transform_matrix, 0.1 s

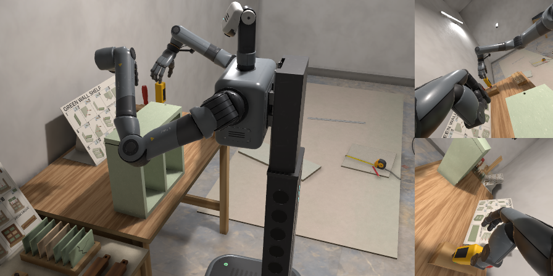R 570 -511 265, 24 -6 -97, 30 95 1, 70, tips 17 4 123, 28 90 125, 6 90 125, -16 90 121. L 496 -33 431, -6 -31 -95, -13 95 -30, 0, tips 23 -44 81, 23 -47 124, 6 -44 75, -13 -40 67. Base. Camera -254 1461 1092, 26 -84 -48, -96 -28 -1
right matrix: -0.923 0.298 0.242 0.570 0.292 0.954 -0.063 -0.511 -0.250 0.013 -0.968 0.265; gripper: 0.070; thumb: 0.017 0.004 0.123; index: 0.028 0.090 0.125; middle: 0.006 0.090 0.125; ring: -0.016 0.090 0.121
left matrix: -0.990 -0.128 -0.055 0.496 -0.105 0.946 -0.308 -0.033 0.092 -0.299 -0.950 0.431; gripper: 0.000; thumb: 0.023 -0.044 0.081; index: 0.023 -0.047 0.124; middle: 0.006 -0.044 0.075; ring: -0.013 -0.040 0.067
base: 0.000 0.000 0.000

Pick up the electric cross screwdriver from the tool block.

right matrix: -0.921 0.298 0.250 0.569 0.286 0.955 -0.081 -0.521 -0.263 -0.003 -0.965 0.261; gripper: 0.069; index: 0.027 0.090 0.124; ring: -0.017 0.090 0.121
left matrix: -0.990 -0.128 -0.056 0.496 -0.105 0.946 -0.308 -0.033 0.092 -0.299 -0.950 0.431; thumb: 0.023 -0.045 0.081; index: 0.024 -0.047 0.124
